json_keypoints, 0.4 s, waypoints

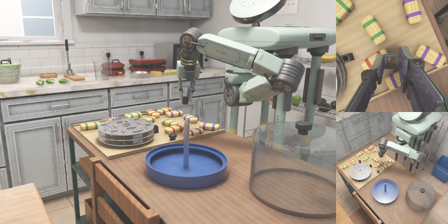R 511 -29 165, -15 -32 -94, -91 42 0, 22. Base. Camera 1238 951 417, -53 -81 -26, -84 55 0
{"arm": {"points": [528.5, 9.4, 277.5, 529.7, -37.6, 165.2, 492.0, -20.1, 165.1]}, "base": [0.0, 0.0, 0.000]}

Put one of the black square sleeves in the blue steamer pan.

{"arm": {"points": [601.5, 130.9, 305.1, 608.1, 86.9, 192.2, 573.6, 96.3, 192.2]}}
